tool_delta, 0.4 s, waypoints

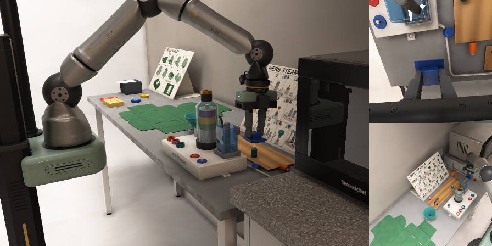R 187 344 1062, -6 100 -6, 93 8 37, 27. Base. Camera 491, -1 28 96, 100 4 0

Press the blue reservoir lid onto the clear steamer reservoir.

R565471461494502495488
